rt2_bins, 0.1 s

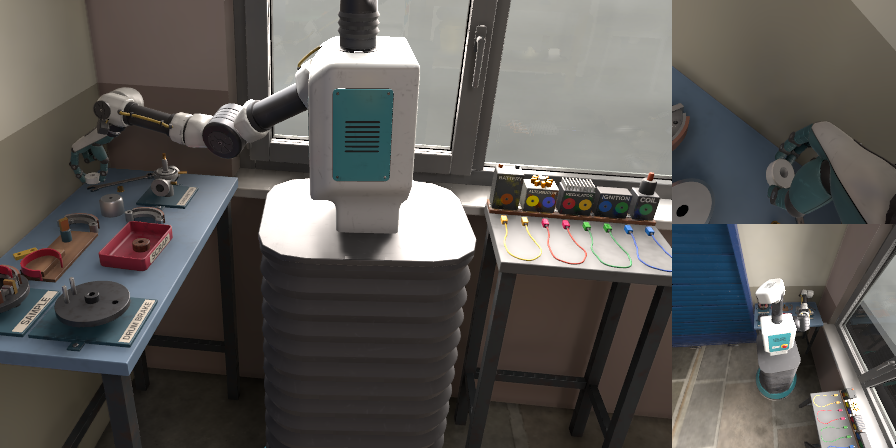R 651 -452 61, 0 -1 -100, 100 -6 0, 31, tips 15 23 124, 24 68 126, 7 70 125, -10 42 56, -22 41 51. Base. Camera 52 1002 727, -2 -88 -47, -100 0 4

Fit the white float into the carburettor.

0 116 127 139 128 128 132 212 128 128 128 128 128 128 128 128 128 128 128 128 128 128 128 128 128 128
